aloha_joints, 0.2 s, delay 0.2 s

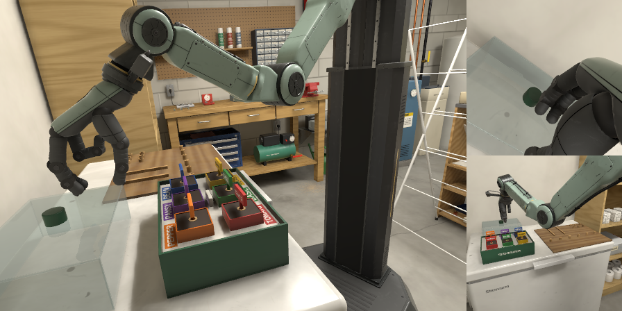R joints 3 41 76 -15 -83 23, 810 -75 142, -1 1 -100, 87 -49 -1, 44, tips 19 25 149, 31 88 150, 9 87 150, -14 49 80. Torso joints 678. Base. Camera 915 393 297, -63 -71 -30, -73 68 -8
[0.055, 0.707, 1.318, -0.264, -1.445, 0.410, 0.38, 0.019, 0.025, 0.149, 0.031, 0.088, 0.150, 0.009, 0.087, 0.150, -0.014, 0.049, 0.080, 0.678, 0.000, 0.000, 0.000]

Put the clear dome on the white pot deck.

[0.073, 0.880, 0.955, -0.252, -1.241, 0.418, 0.38, 0.020, 0.024, 0.148, 0.031, 0.088, 0.150, 0.008, 0.087, 0.150, -0.014, 0.049, 0.079, 0.678, 0.000, 0.000, 0.000]
